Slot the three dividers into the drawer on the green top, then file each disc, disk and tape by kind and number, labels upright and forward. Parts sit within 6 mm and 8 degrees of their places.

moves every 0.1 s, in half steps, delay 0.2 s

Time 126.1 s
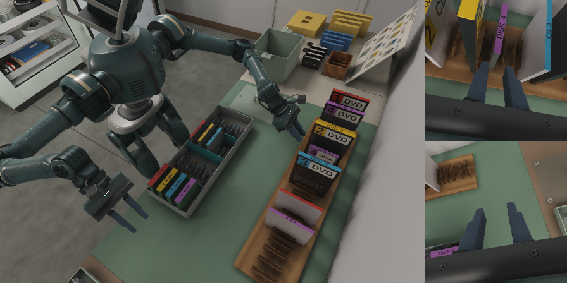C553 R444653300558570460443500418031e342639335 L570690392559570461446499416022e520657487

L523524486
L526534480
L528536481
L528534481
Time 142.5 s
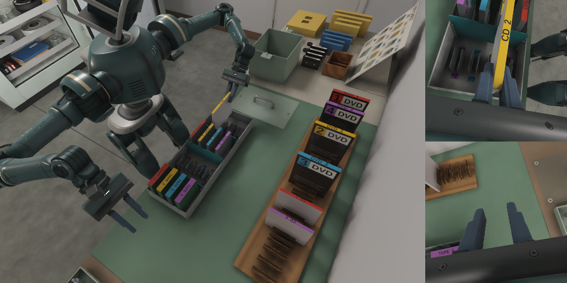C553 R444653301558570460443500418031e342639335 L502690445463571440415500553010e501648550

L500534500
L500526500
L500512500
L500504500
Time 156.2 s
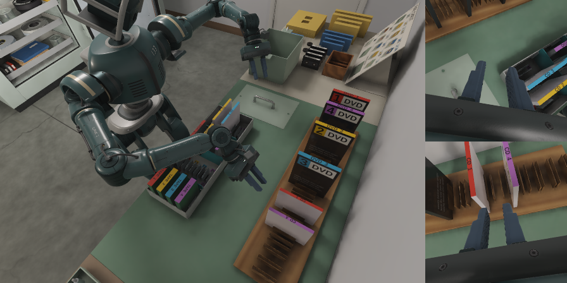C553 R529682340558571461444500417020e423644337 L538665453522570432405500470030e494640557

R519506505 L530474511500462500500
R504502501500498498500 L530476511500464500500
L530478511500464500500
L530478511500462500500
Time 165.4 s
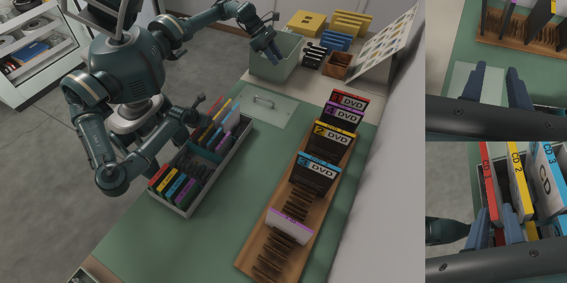C553 R480695428539570559584500446020e415657335 L553653460559570459444499417030e502641549

R515408460500518500500
R523410453500524500500
R528418444500528502500
R532432437500532502500
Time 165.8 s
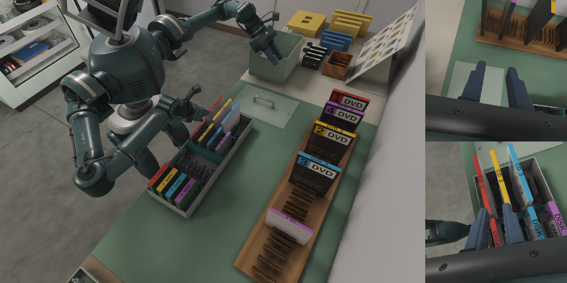C553 R481675419545570555578499437020e409645330 L553653460559570459444499417030e502641549

R532450433500534500500
R531470428500536498500
R531488426500536500500
R533502429500534500500
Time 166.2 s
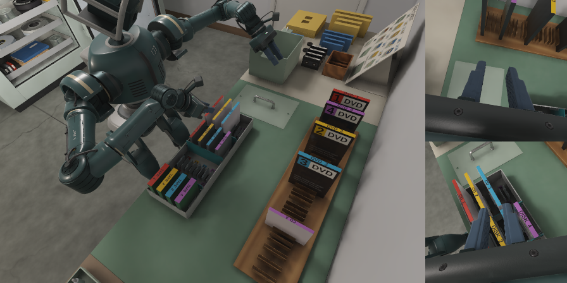C553 R487660405556571543561500421020e405637329 L553653460559570459444499417030e502641549

R533510429500536500500
R531518428498536500500e492494499
R529520430498536500500
R529518428500536500500
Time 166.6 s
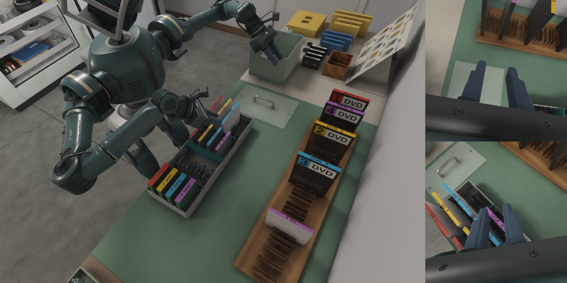C553 R495659389566570526537500407020e402636328 L553653460559570459444499417030e502641549

R529520426500536500500
R529520428500534500500
R527520430500534500500
R527520428498536500500
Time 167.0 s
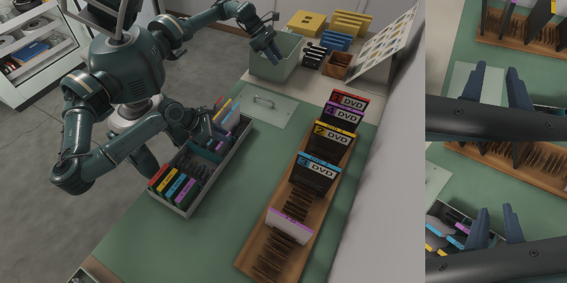C553 R502663373571571507510500401020e401636327 L553653460559570459444499417030e502641549

R527518428498536500500
R527518428500536500500
R527520428500536500500e519504505
R525520429498536500500e525500508
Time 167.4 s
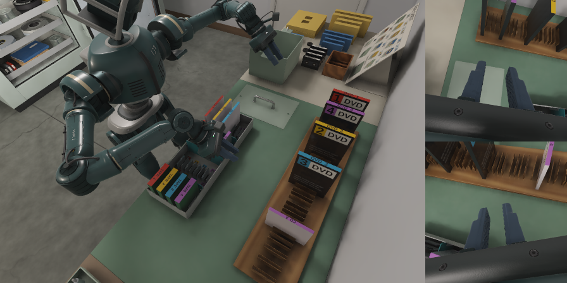C553 R508668357570571488483500401020e404638328 L553653460559570459444499417030e502641549

R527520428498536500500e527504509
R531524426500534500500e534510514
R538536434500528500500e538512515
R544552447500516500500
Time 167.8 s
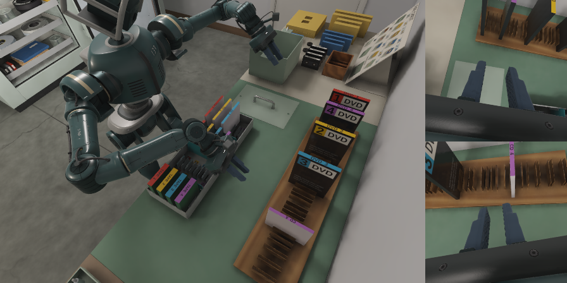C553 R514672341564571469457500410020e409639330 L553653460559570459444499417030e502641549

R543550463
R530538477
R519522487498500498500
hold
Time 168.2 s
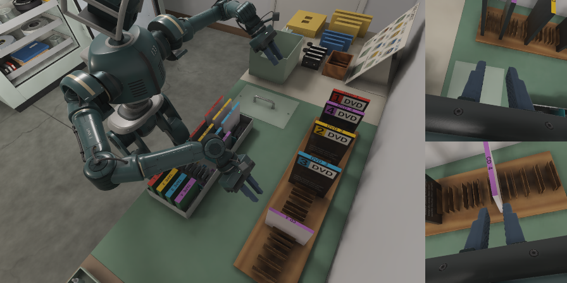C553 R524682329559571461445500417020e418643334 L553653460559570459444499417030e502641549

hold
hold
hold
R509512494
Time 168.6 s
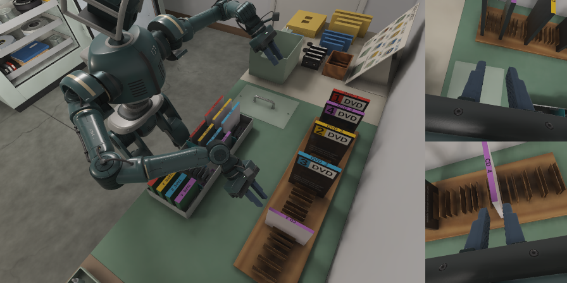C553 R526685327559570461445500417020e419645335 L553653460559570459444499417030e502641549

R521526485
R527534483
R528534481
R527534483
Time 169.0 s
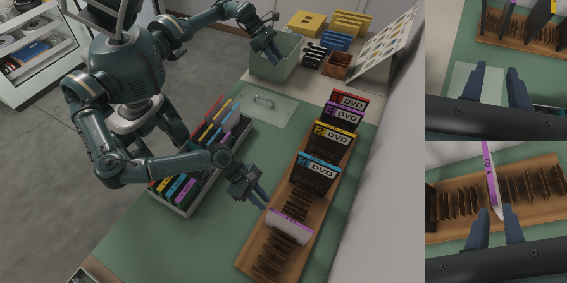C553 R529688325559570461445500417020e421646336 L553653460559570459444499417030e502641549

R527532483
R523528484
R519522487
R509510494500500500500
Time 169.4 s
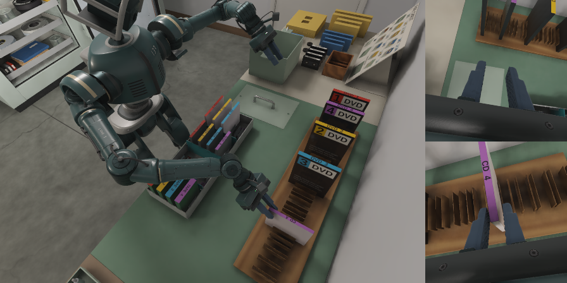C553 R536697321559570461445500417020e428651342 L553653460559570459444499417030e502641549

R502502498
R500500500
R500500500500500500480
hold
hold
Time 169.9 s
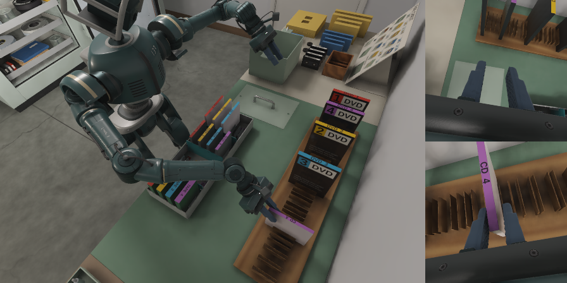C553 R537698320559570461445500417020e430652343 L553653460559570459444499417030e502641549

hold
hold
hold
R495478503
R488456508500498500500
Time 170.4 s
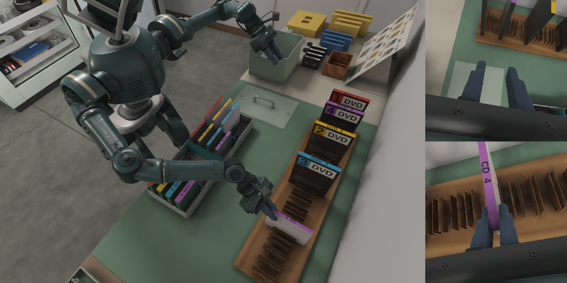C553 R537698320559571461445500417010e430652343 L553653460559570459444499417030e502641549

R481434515500488500500
R478426522500478500500
R480434535500470500500
R481456547500466500500
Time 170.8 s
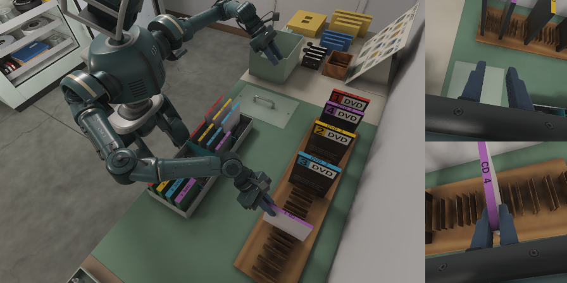C553 R534690322560571463448500415010e426648340 L553653460559570459444499417030e502641549

R483470562500464500500
R485476574500462500500
R484480580500462500500e476488488
R483482584500462500500
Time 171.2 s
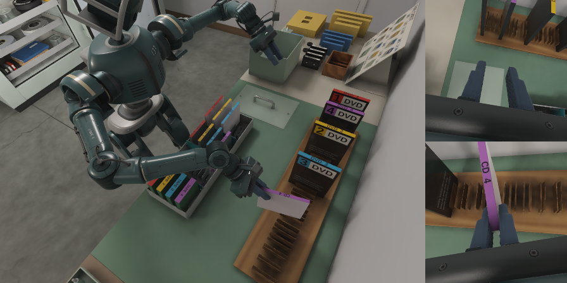C553 R530679332568571479471500404010e418644334 L553653460559570459444499417030e502641549

R483484584500464500500
R485484585500464498500
R483484582500464500500
R483484584502462500500
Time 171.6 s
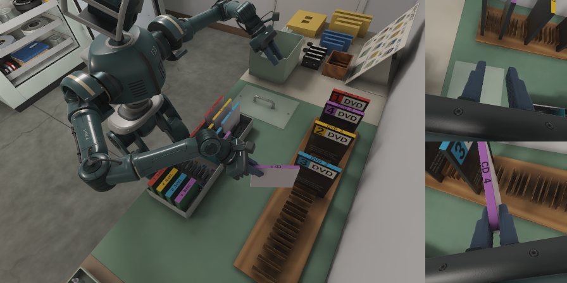C553 R526675351571571499499499400010e414642332 L553653460559570459444499417030e502642549

R483482586502462500500
R481484584500464500500
R481482584500464500500
R479484584500464500500
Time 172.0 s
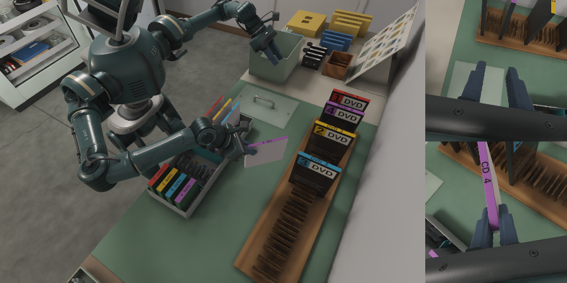C553 R522671369568571519527500404010e414642332 L553653460559570459444499417030e502642549

R479484584500464500500
R479482584502464500500
R479484584502464500500
R479486582500464500500
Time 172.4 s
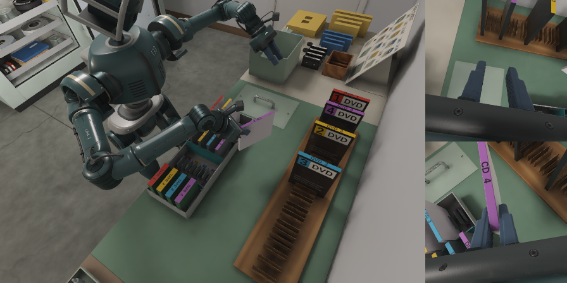C553 R517667388560571537553499415010e418642334 L553653460559570459444499417030e502642549

R479492582500462500500
R480502578500464498500
R483534564500472498500e522522516
R488564545500480500500e510532510
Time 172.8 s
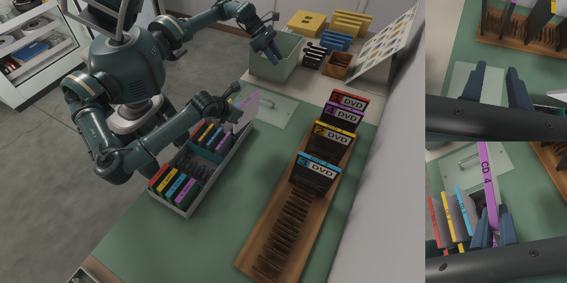C553 R512665406547571552574500433010e424643338 L553653460559570459444499417030e503642549

R494562523502490500500e503528505
R497544506e500520502
R498520500500500500500e496514499
Re498506500
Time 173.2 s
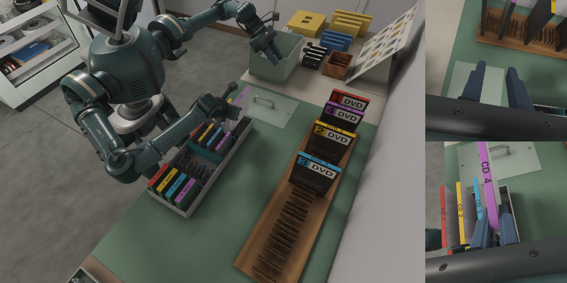C553 R509675417538571559584500446010e427648341 L553653460559570459444499417030e502641549

R500500500
hold
R500500500
R500508500
R500518500
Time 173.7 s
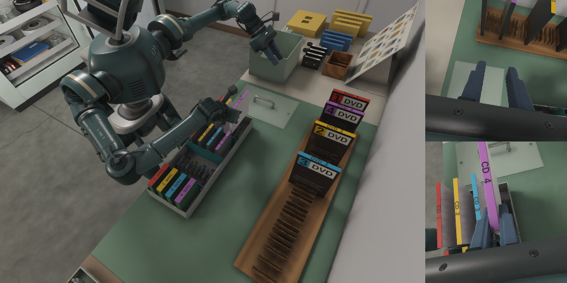C553 R509678416538571559584500446010e427650341 L553653460559570459444499417030e502641549

R500520500
R500518498
R498518498
R497520495
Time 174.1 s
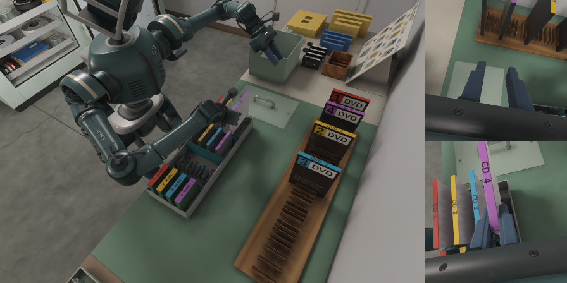C553 R509681417538571559584500446010e427652341 L553653460559570459444499417030e502641549

R499520496
R498522498
R500528502
R502532502
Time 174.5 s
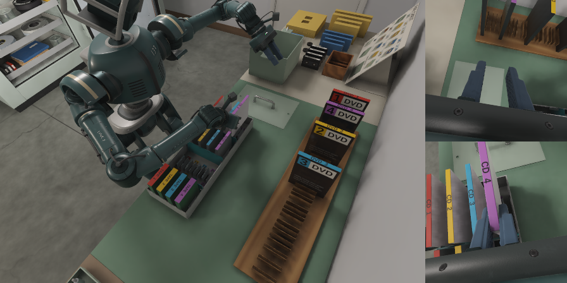C553 R508686416538571559584500446010e426654340 L553653460559570459444499417030e502641549

R502532502
R500532500
R500532498
R500534500
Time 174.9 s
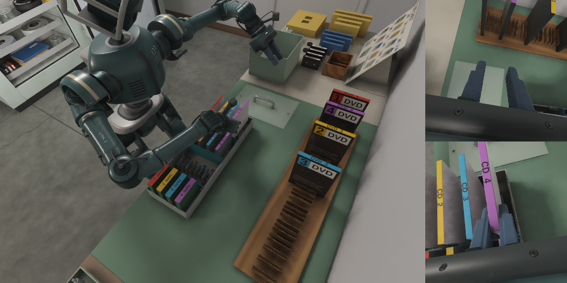C553 R508692416538571559584500446010e425657341 L553653460559570459444499417030e502641549

R500526500
R500514500
hold
hold
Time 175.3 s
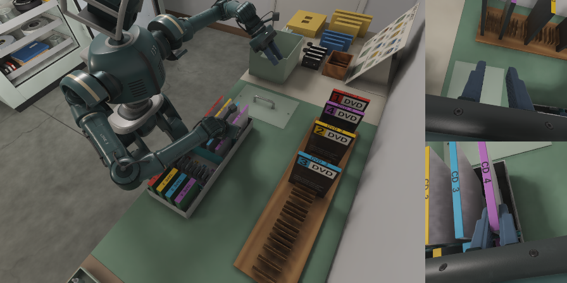C553 R508699416538571559584500446010e425661342 L553653460559570459444499417030e502641549

R500502500500500500510 L519508493500500500494
R498500498 L541516485
R490488486 L563524475
R483468473 L581528468
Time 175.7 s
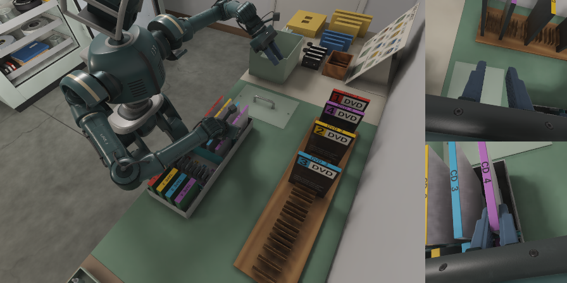C553 R508700416539571559584500446014e424661342 L556654459559570459444499417024e504642547

R473446457500504500500 L590530463500498500500
R465432443500510500500 L592532463e534512443
R461426432500520500500 L591532465500498498500e530510444
R460432428500528502500 L589530465e529514438
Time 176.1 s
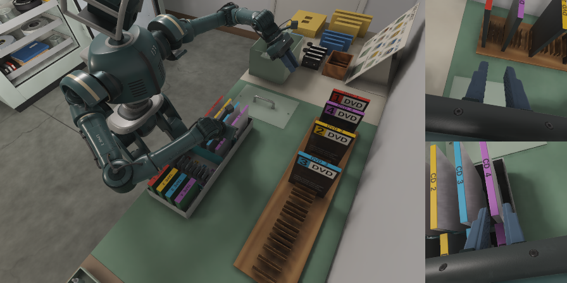C553 R505693410539571559583499445020e420658337 L572659453559570460444499417024e510645539

R459440424500532500500 L585530466500498498500e528512434
R457448421502534500510 L579526469
R457456419502536500500 L559518478
R456462417500536500500 L537512484
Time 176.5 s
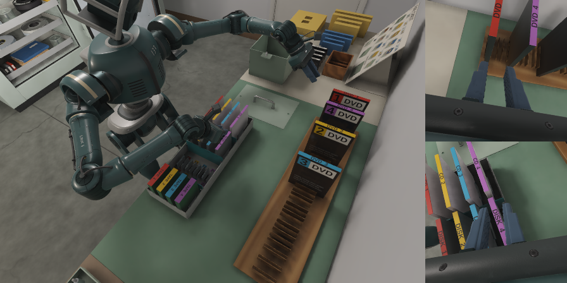C553 R496678394551571550571499429020e404649329 L592666446559570460445499417024e517648525

R454468417500536502500e415474489 L519506493
R454476417500536502500e418474496
R454478415500536500500
R454480417500536500500
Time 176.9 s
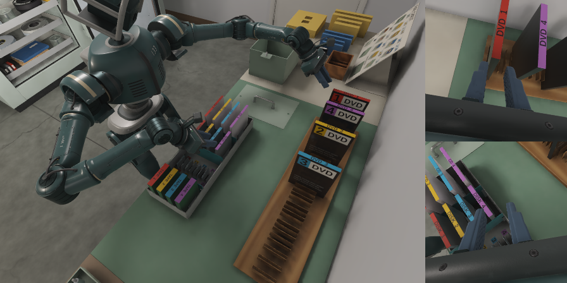C553 R486669375562570534548500413030e385644325 L601669442559570460445499416024e520649517

R454482415500536500500
R454484417500536500500
R452484414500536502500
R452482416500536502500
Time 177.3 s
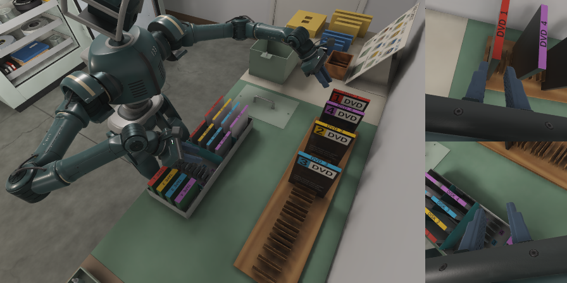C553 R476664356570570516522500403030e368641325 L601669442560570460445499416024e520649517

R450482414500536500500
R450482414498536500500
R450482414498536502500
R452482416500536500500
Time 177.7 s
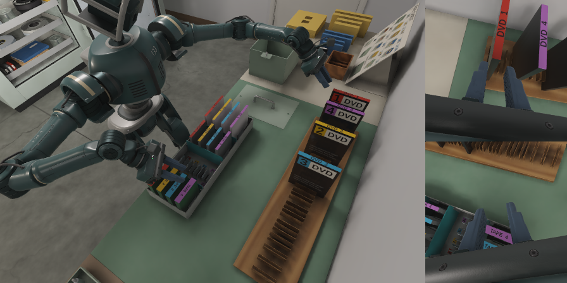C553 R466661337571570497495500400030e355640329 L601669442560570460445499416024e520649517

R450482416500538500500
R450482416500536500500
R451482420500534500500
R454486427500532502500
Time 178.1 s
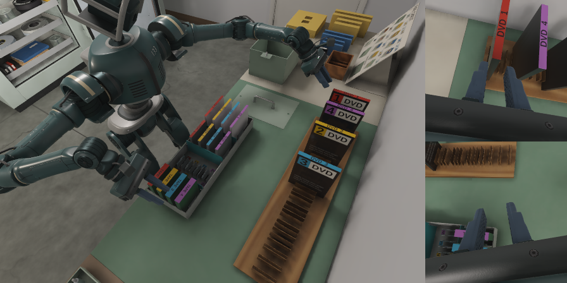C553 R455657318567570476467500406030e346640332 L601669442560570460445499416024e520649517

R465488445500524502500
R478492464498516500500
R489496482
R497500495500502500500
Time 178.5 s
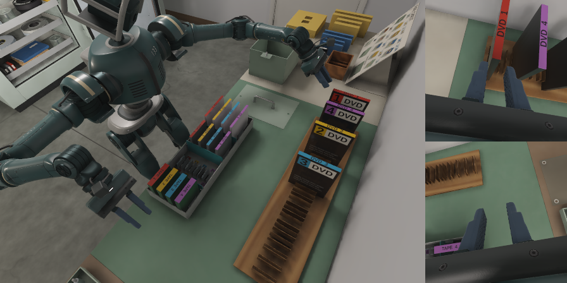C553 R445653302559571461445500416030e342640334 L601669442560570461445499416024e520649517

hold
hold
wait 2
R502500500
hold
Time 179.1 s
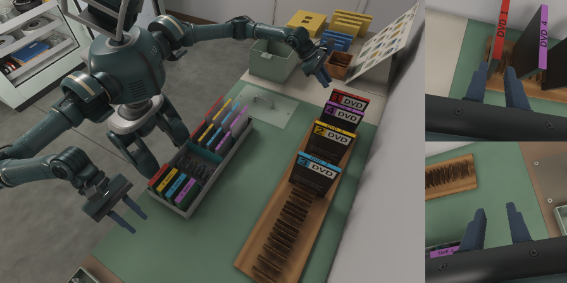C553 R444653300559570460443500418030e342640335 L601669442560570461445499416024e520649517

hold
hold
L509512494
L521524485
R502500500 L528534481
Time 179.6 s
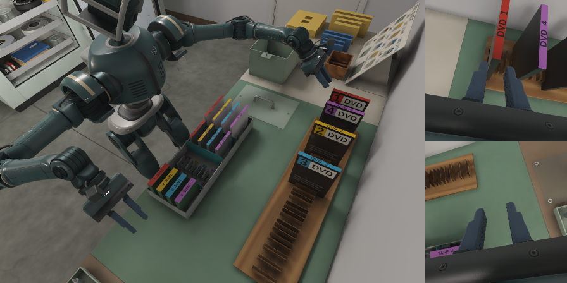C553 R444653300559570460443500418030e342640334 L601669442560570461445499416024e520649517

L530536481
L528536481
L525532482
L523526484
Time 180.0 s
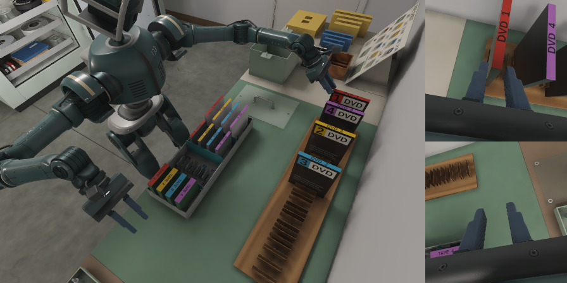C553 R445653300559570460443500418030e343640334 L607676439559570461445499416024e521651511

L519520487
L509512494
hold
hold
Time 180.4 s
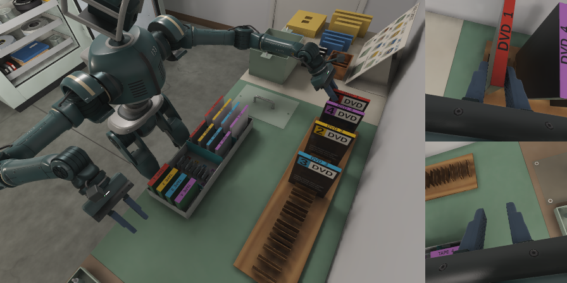C553 R445653300559570460443500418030e343640334 L612682435559570460445499416024e522653504

L500498500500500500476
hold
hold
hold
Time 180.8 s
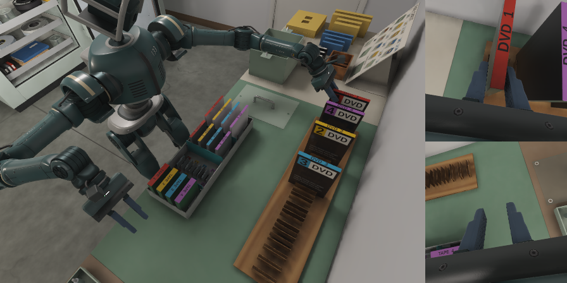C553 R445653300559570460443500418030e343640334 L612683435559570460445499416019e522653503

L500500500
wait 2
L495478503
L486454510
L468432521
